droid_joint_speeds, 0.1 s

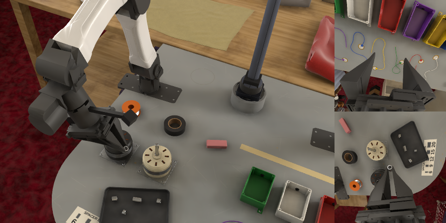R joints -4 14 94 77 69 82, 378 -219 127, -5 36 -93, 100 6 -3, 11. L joints 0 27 72 83 89 2, 398 294 119, -3 -1 -100, -3 100 -1, 75. Camera 791 61 785, -62 -26 -74, -39 92 1

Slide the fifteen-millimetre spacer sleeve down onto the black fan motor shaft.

[-0.93, -0.51, 0.93, -0.13, -0.90, -0.33, 0.99, 0.00, 0.00, 0.00, 0.00, 0.00, 0.00, 0.00]
